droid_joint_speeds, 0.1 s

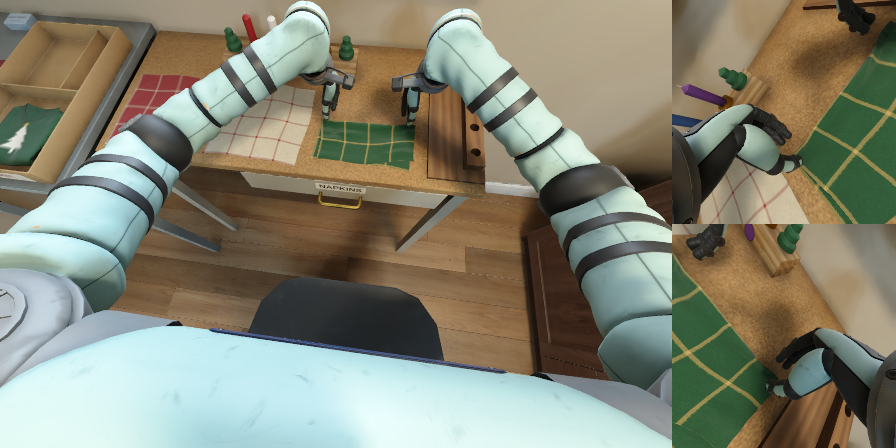R joints 65 30 -40 82 74 -105 73, 602 -97 800, -25 -3 -97, 96 13 -25, 26, tips 13 20 104, 18 59 105, 4 58 105. L joints 68 32 -45 82 77 -101 72, 602 92 800, -25 5 -97, -95 17 25, 26, tips 13 -20 105, 18 -59 105, 3 -59 105. Torso joints 173. Base. Head 7 59. Camera 168 9 1259, 31 6 -95, 12 -99 -3

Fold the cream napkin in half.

[-0.05, 0.06, 0.04, 0.20, -0.11, 0.09, 0.03, 0.68, 0.000, 0.000, 0.000, 0.000, 0.000, 0.000, 0.000, 0.000, 0.000, -0.05, 0.09, 0.02, 0.27, -0.15, 0.05, 0.11, 0.67, 0.000, 0.000, 0.000, 0.000, 0.000, 0.000, 0.000, 0.000, 0.000, 0.000, 0.000, 0.000, 0.00, 0.00, 0.00]
